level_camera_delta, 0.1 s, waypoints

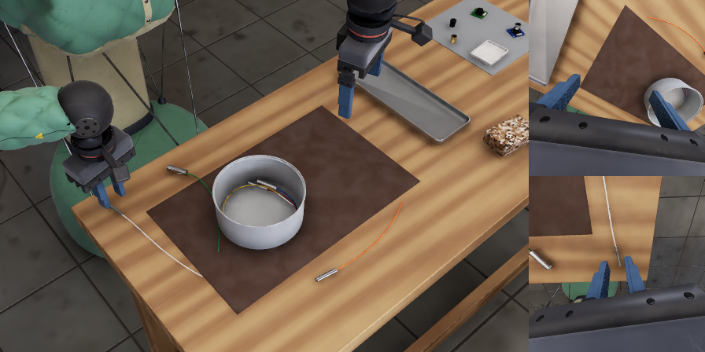R -288 882 716, 0 100 0, -64 0 -77, 25. L 148 743 829, 0 100 1, -50 1 -87, 110. Camera 922, -2 76 65, 100 2 0

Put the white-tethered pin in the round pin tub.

R500510500500501499500 L500499500500500500500
